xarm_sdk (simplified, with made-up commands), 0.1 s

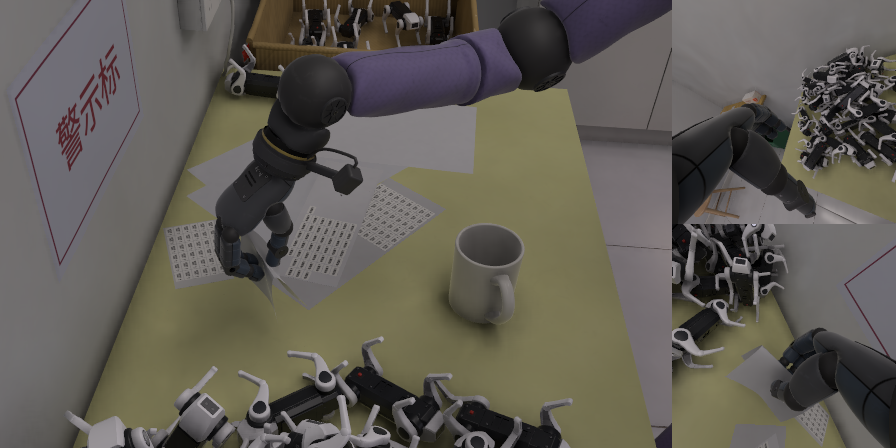R 546 -478 117, -19 1 -98, 94 -28 -18, 6, tips 18 30 104, 26 52 106, 7 52 106. L 477 -7 341, 0 0 -100, -100 0 0, 83, tips 17 11 104, 26 -92 107, 7 -92 107. Camera 914 69 716, -50 -58 -64, -77 64 2
right.set_servo_cartesian([545.9, -477.9, 116.7, -169.4, 2.6, 74.1])
right.set_gripper_position(64)
right.move_thumb(17.7, 30.3, 104.1)
right.move_index(26.3, 52.1, 105.6)
right.move_middle(7.2, 52.1, 105.6)
left.set_servo_cartesian([476.5, -7.2, 341.0, 179.8, 0.1, -89.9])
left.set_gripper_position(850)
left.move_thumb(16.8, 10.8, 104.2)
left.move_index(26.3, -91.8, 106.6)
left.move_middle(7.2, -91.8, 106.5)

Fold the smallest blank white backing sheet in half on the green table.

right.set_servo_cartesian([513.4, -465.5, 122.4, -160.6, 3.2, 79.1])
right.set_gripper_position(57)
right.move_thumb(17.6, 30.5, 104.1)
right.move_index(26.3, 50.2, 104.6)
right.move_middle(7.2, 52.7, 106.1)
left.set_servo_cartesian([476.7, -7.2, 340.9, 179.9, 0.0, -89.9])
